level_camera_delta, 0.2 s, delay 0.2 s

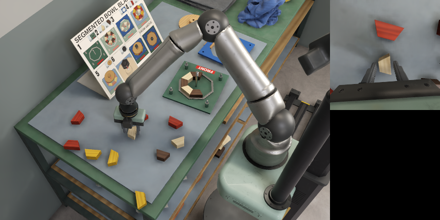R -138 1126 756, 0 100 0, 99 0 -17, 44. Camera 1162, -1 80 61, 100 1 0

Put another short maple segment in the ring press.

R500502500500500500501
